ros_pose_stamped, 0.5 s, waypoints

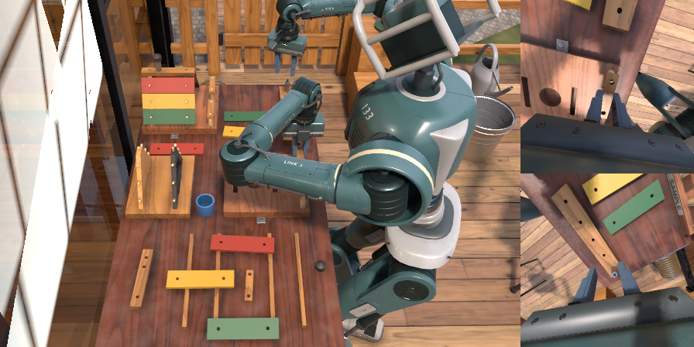R 420 -360 147, 0 0 -100, 100 0 0, 38. L 292 -92 85, 1 -1 -100, -94 -35 0, 17. Base. Camera 70 951 1098, 21 -66 -72, -95 -33 2
right_pose: {position: {x: 0.4202, y: -0.3599, z: 0.1475}, orientation: {x: 0.707, y: 0.708, z: -0.002, w: 0.001}}
right_gripper: {position: 0.0376}
left_pose: {position: {x: 0.2917, y: -0.0923, z: 0.0846}, orientation: {x: 0.822, y: -0.570, z: 0.005, w: 0.001}}
left_gripper: {position: 0.0169}
base: {forward: 0.0000, left: 0.0000, turn_left: 0.000}

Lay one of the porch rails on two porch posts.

left_pose: {position: {x: 0.2916, y: -0.0919, z: 0.0714}, orientation: {x: 0.822, y: -0.570, z: 0.005, w: 0.001}}
left_gripper: {position: 0.0099}
base: {forward: -0.0002, left: 0.0000, turn_left: 0.000}
